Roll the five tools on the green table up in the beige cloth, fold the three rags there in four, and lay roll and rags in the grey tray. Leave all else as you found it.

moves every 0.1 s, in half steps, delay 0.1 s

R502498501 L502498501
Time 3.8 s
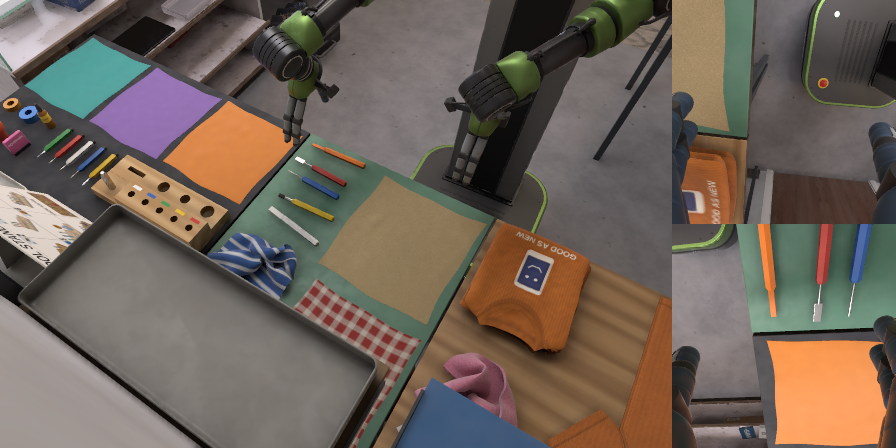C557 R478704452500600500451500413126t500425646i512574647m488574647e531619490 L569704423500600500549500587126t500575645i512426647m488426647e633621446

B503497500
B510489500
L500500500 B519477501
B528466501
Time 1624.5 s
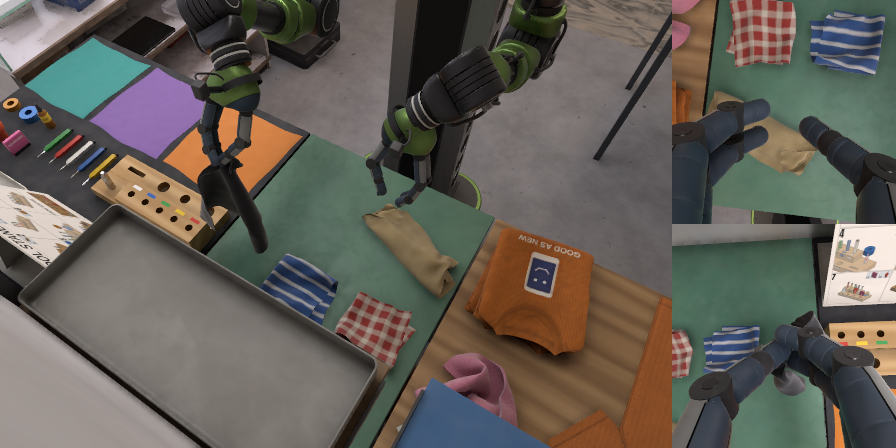C557 R448656382470581449413499549000t500496646i512502648m488509648e482657485 L520674376481591464413501549022t500520646i512481647m488481647e589660452

hold
hold
hold
hold
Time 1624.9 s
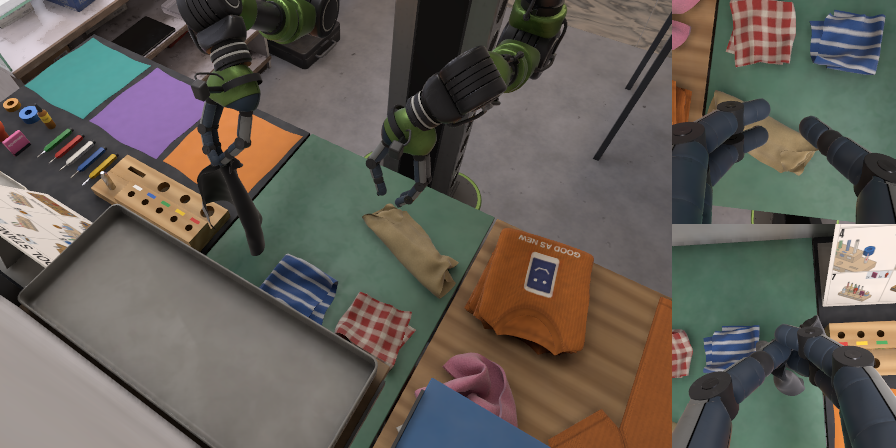C557 R448656382470581449413499549000t500496646i512502648m488509648e482657485 L520674376481591464413501549022t500520646i512481647m488481647e589660452

hold
hold
hold
hold
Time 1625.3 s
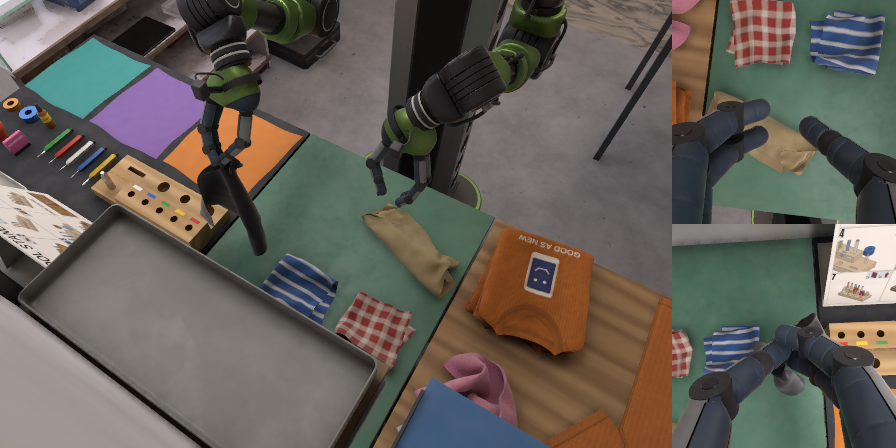C557 R448656382470581449413499549000t500496646i512502648m488509648e482657485 L520674376481591464413501549022t500520646i512481647m488481647e589660452

hold
hold
hold
hold
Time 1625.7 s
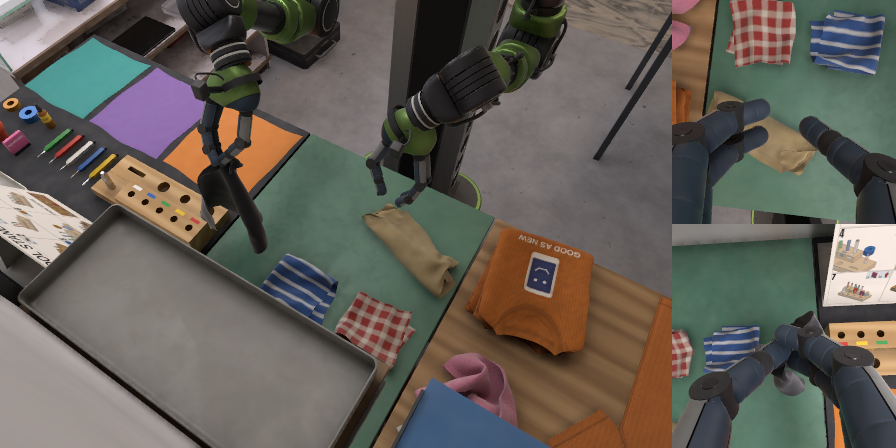C557 R448656382470581449413499549000t500496646i512502648m488509648e482657485 L520674376481591464413501549022t500520646i512481647m488481647e589660452

hold
hold
hold
hold
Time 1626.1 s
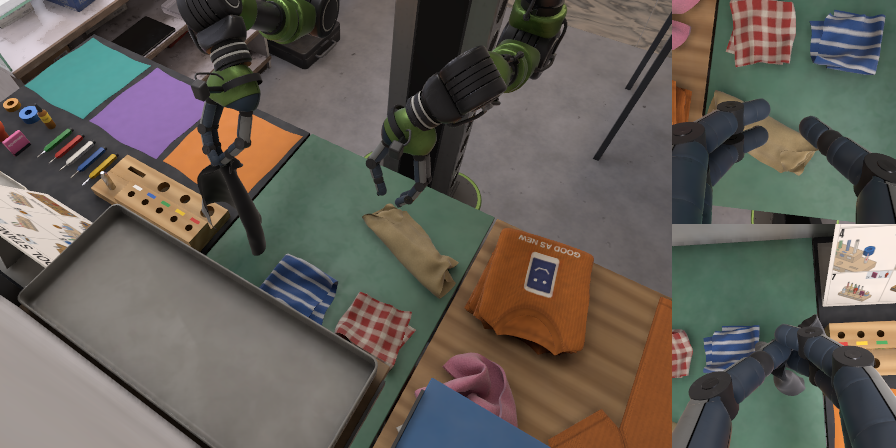C557 R448656382470581449413499549000t500496646i512502648m488509648e482657485 L520674376481591464413501549022t500520646i512481647m488481647e589660452

hold
hold
hold
hold
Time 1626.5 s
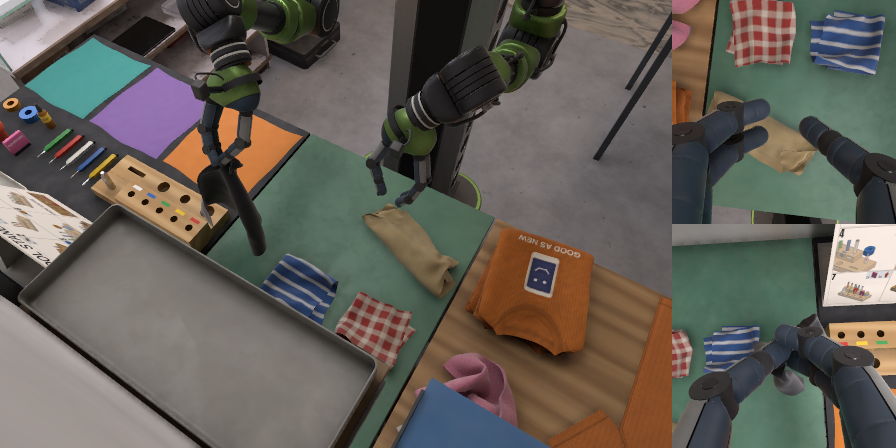C557 R448656382470581449413499549000t500496646i512502648m488509648e482657485 L520674376481591464413501549022t500520646i512481647m488481647e589660452

hold
hold
hold
hold
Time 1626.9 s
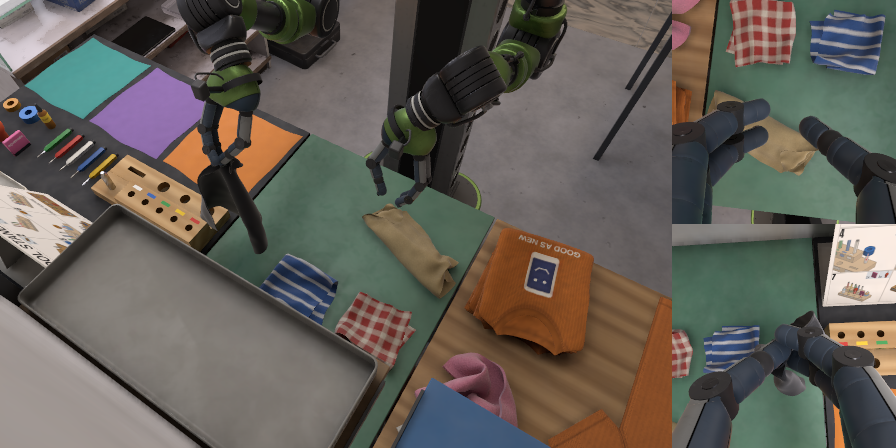C557 R448656382470581449413499549000t500496646i512502648m488509648e482657485 L520674376481591464413501549022t500520646i512481647m488481647e589660452

hold
hold
hold
hold
